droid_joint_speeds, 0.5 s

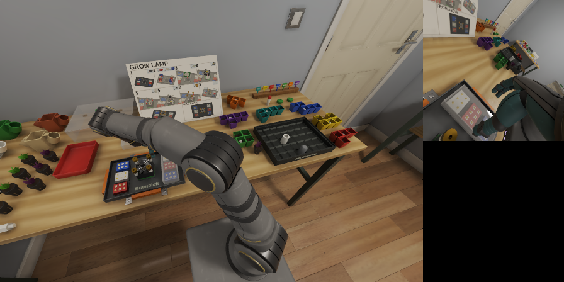R joints -39 25 7 78 -30 102 134, 403 211 95, 1 0 -100, 5 -100 0, 68, tips 12 -1 105, 18 80 106, 4 79 105. Torso joints 398. Base. Camera 16 138 549, 65 -18 -74, -26 -96 0

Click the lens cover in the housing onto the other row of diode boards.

[0.00, 0.02, -0.01, 0.10, 0.02, -0.10, 0.08, 0.16, 0.000, 0.000, 0.000, 0.000, 0.000, 0.000, 0.000, 0.000, 0.000, 0.000, 0.000, 0.000, 0.000]
